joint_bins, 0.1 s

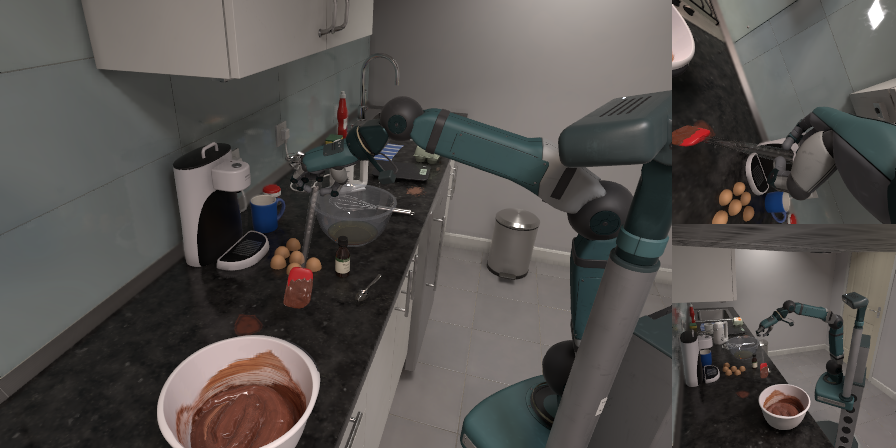R joints -45 0 77 49 -28, 448 379 303, 43 3 -90, 38 90 22, 7, tips 18 31 107, 18 61 108, 6 46 62. Torso joints 441. Camera -326 700 675, 80 -38 -47, -43 -90 1

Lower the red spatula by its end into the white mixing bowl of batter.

121 129 122 131 128 0 128 129 128 128 127 128 128 128 128 128
